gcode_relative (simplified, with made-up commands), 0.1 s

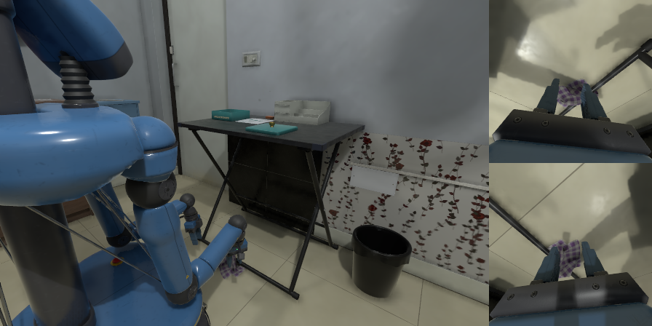R 464 -129 167, 7 16 -98, -91 41 0, 42. L 462 130 166, 8 -14 -99, 89 46 0, 42. Base. Camera -178 -717 922, 73 60 -31, 64 -77 0

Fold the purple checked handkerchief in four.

T1 G91 G1 X11.4 Y-5.9 Z-7.0 A0.4 B-0.2 C1.1 S41.9
T2 G91 G1 X11.4 Y-12.0 Z-7.4 A0.8 B0.5 C3.7 S41.5
